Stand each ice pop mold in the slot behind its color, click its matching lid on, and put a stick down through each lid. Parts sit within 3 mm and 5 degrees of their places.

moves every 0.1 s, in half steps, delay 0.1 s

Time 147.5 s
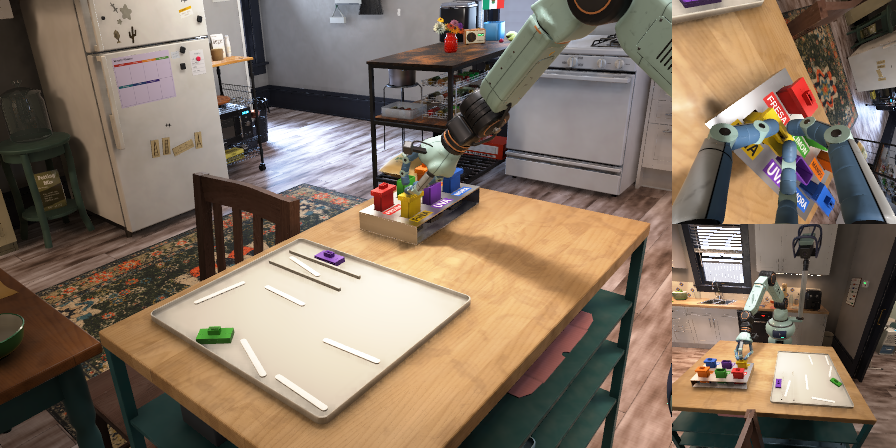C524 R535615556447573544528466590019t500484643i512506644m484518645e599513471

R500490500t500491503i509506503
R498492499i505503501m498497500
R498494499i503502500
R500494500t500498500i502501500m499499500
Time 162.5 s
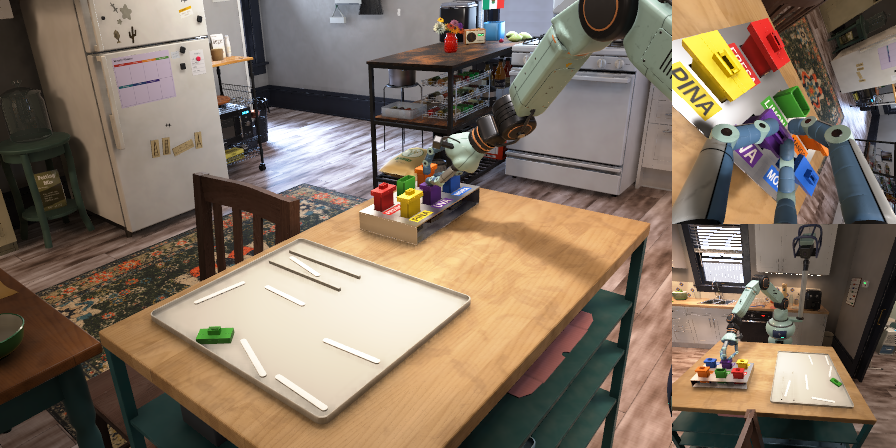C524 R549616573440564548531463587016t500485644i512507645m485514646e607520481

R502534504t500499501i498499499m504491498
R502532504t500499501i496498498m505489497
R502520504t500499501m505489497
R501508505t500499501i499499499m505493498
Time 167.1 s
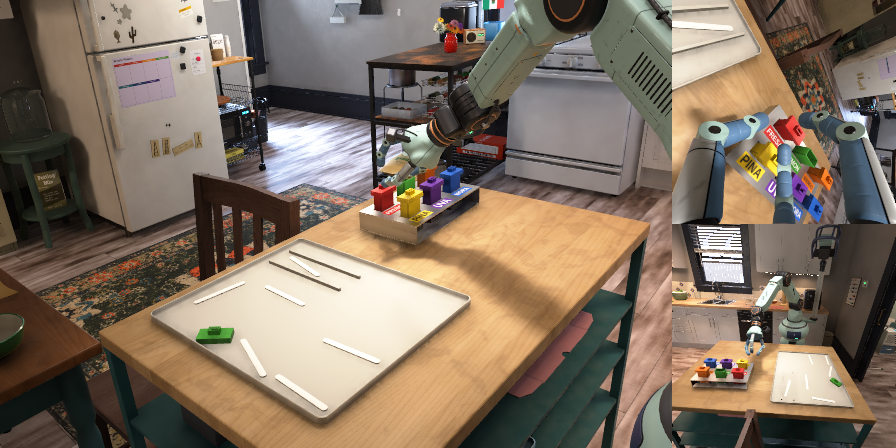C524 R522603543440565548530463588040t500472647i524514647m475515646e582513447

B500520501
B500515500
B500509500
hold
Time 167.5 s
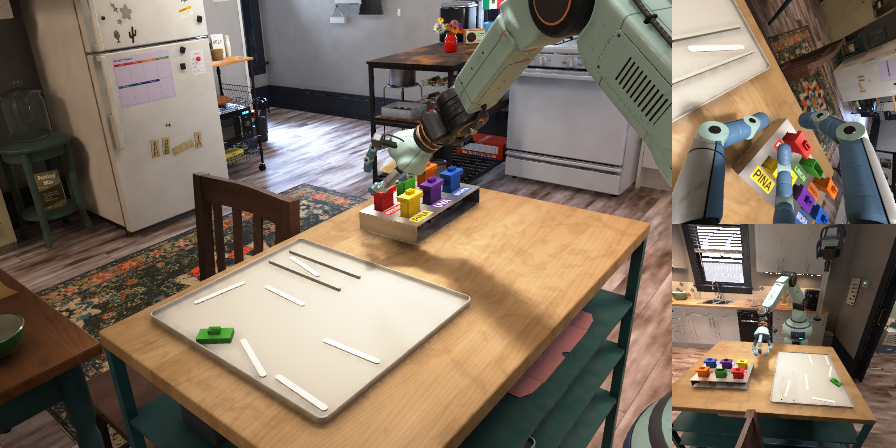C524 R515603536440565548530463588040t500472647i524514647m475515646e576513440

hold
hold
hold
hold
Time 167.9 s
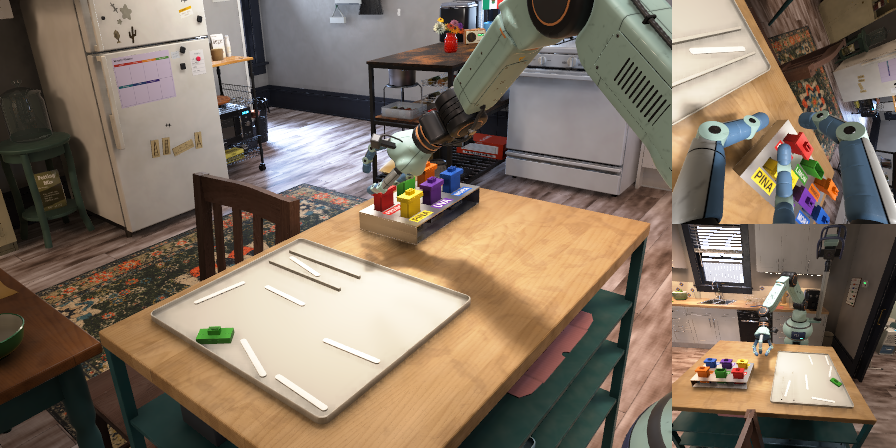C524 R515603536440565547530463588040t500472647i524514647m475515646e575513439

R466508466497506498500
R431516432493512496500
R408520408491518492500
R401524400492526490500
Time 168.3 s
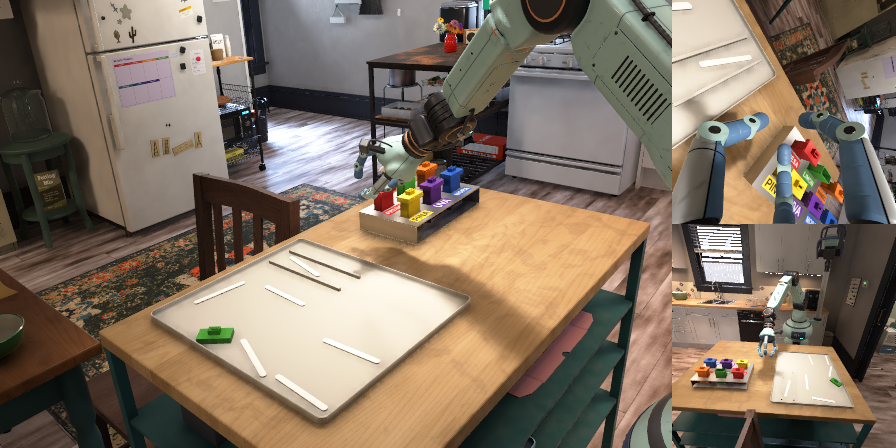C524 R508605529443567548533465588040t500472647i524514647m475515646e571511436

R404522404494530490500
R408524404495532488500
R412522409497534489500
R415522413499536490500
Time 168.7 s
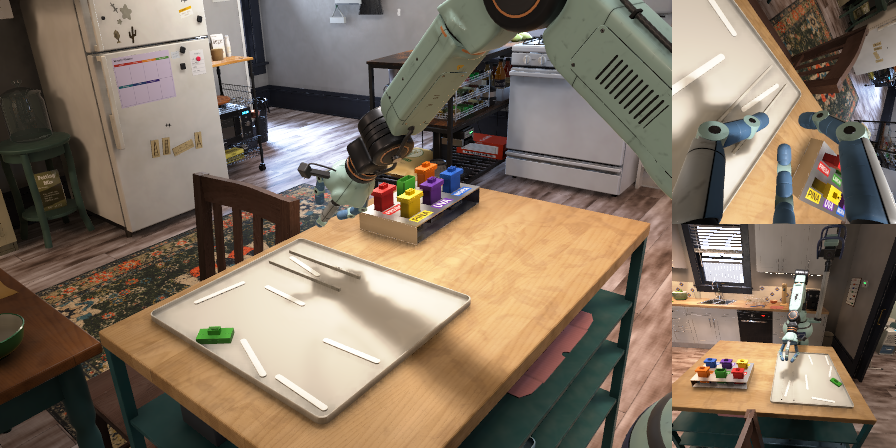C524 R488610508460573555549466581040t500472647i524514647m475515646e556509424

R415522415498536492500i500501500
R417520416500536493500
R417522416500536496500
R418520419501536498500
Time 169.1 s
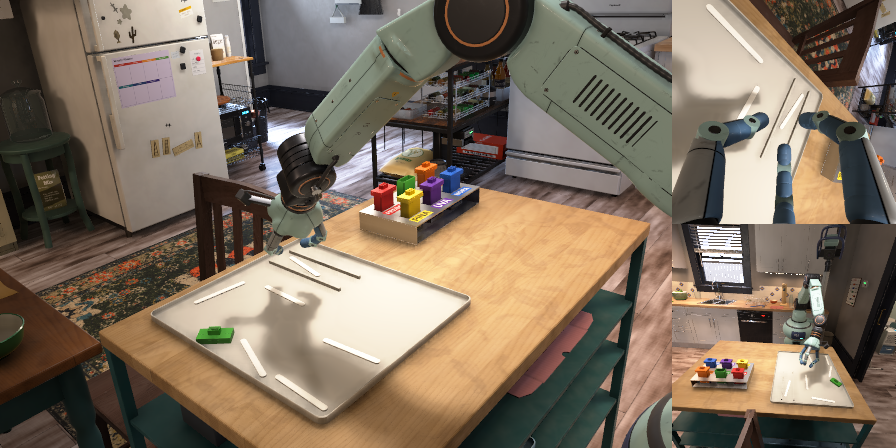C524 R470615490480576563566463565041t500472647i524514647m475515646e540516413

R419520420500534500500
R419522417499532502500
R419526420497528505500
R426530424498522508500
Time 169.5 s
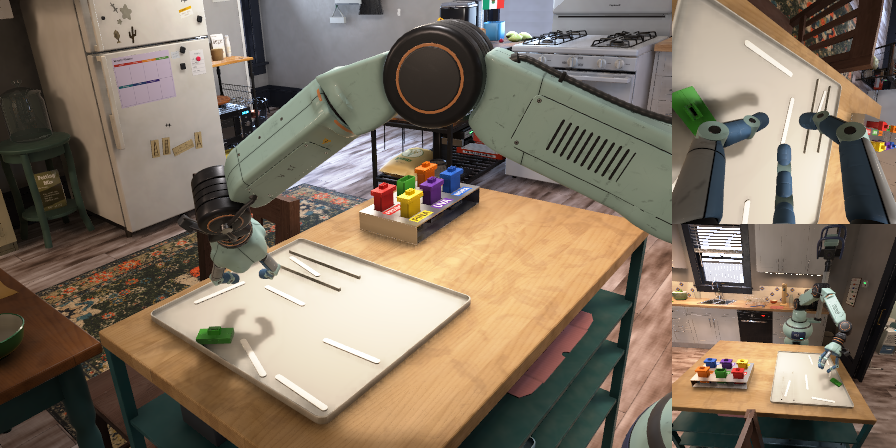C524 R453619472497576565581463546041t500472647i524514647m475515646e525531404

R446536442499514506500
R468538467498508503500
R483530485
R490516494
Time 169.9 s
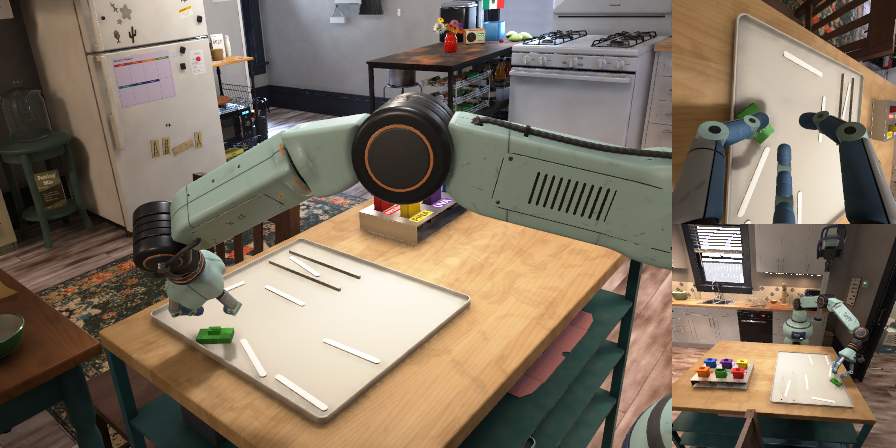C524 R441627459503577564587467536041t500472647i524514647m475515646e517547397

hold
hold
R500500500
hold
R502504501502500501500
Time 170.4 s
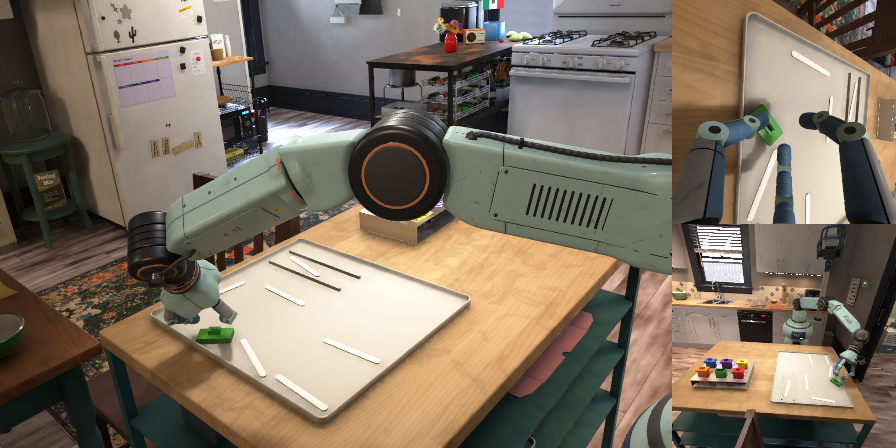C524 R439629458502577563587468536041t500472647i524514647m475515646e516550397

R505520508505500503500
R507536511507500504500
R507542509505500503500
R503538502
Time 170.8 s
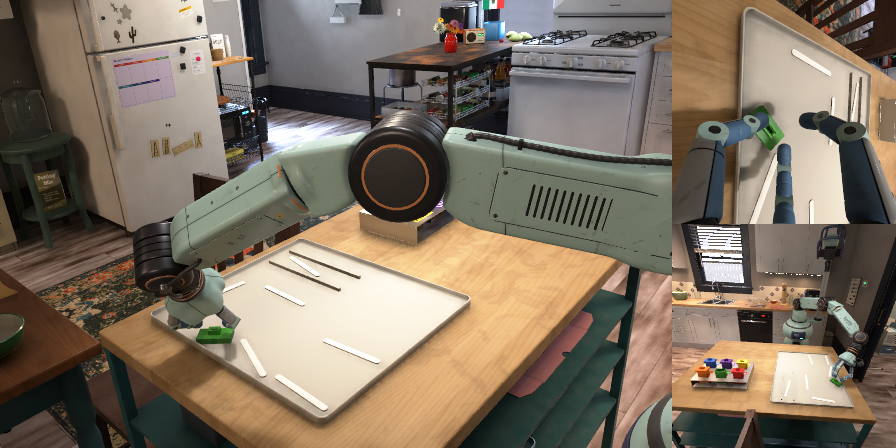C524 R440633459501575566588468535041t500472647i524514647m475515646e516551397

R500524500
Rt500503501i496497500m504496501
Rm507494501
Rt500503501i496497500m502496501
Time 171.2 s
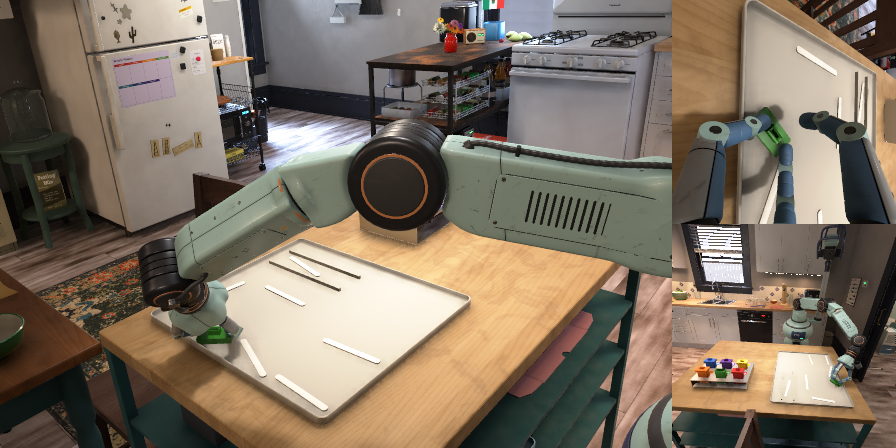C524 R440636460500574567588469535037t500475646i524514647m478516646e516553397

Rt500502501i496497500m503496500
Rt500502501i496498500
Rt500501500i496498498m504495498
Rt500502499i493496496m507493496
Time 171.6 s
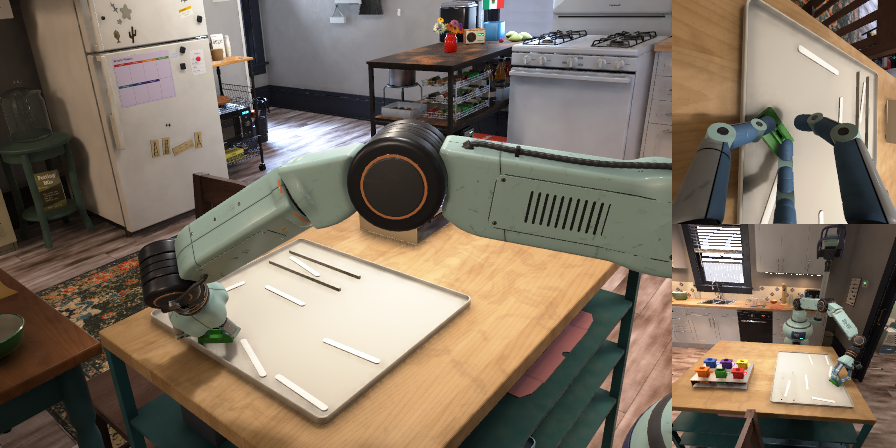C524 R440637460500575567588469535024t500482645i519511647m484512646e516553397

hold
R502506501t500502500i495497498m507492497
R502496501
R502484501
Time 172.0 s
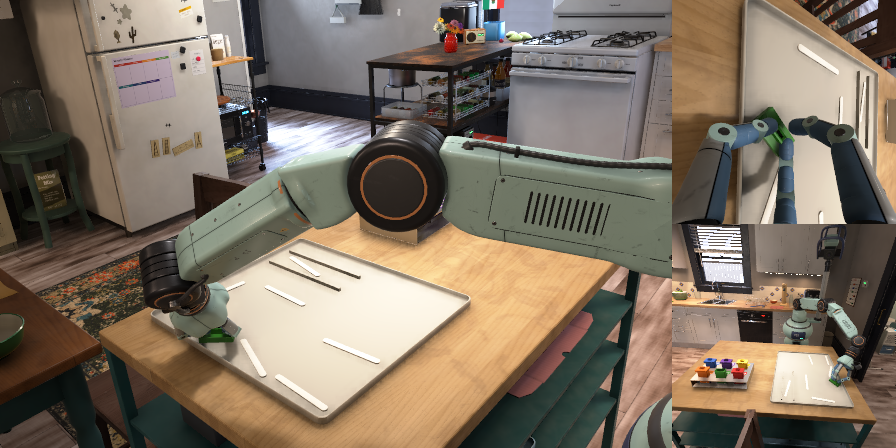C524 R440637460500575567588469535017t500483644i512507643m485512646e516553397

R500468500
R498456499i502501501m502496498
R500460500t500502499i504502502m499497500
R500470500
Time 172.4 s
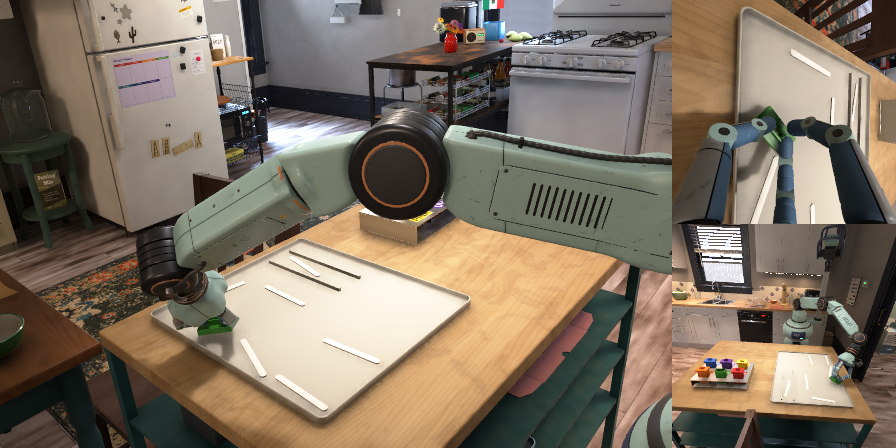C524 R440631460500575566588468535016t500481646i511506643m487510646e516549397

R500484500
R500492500
R500496500t500503499i499500500m503497498
hold
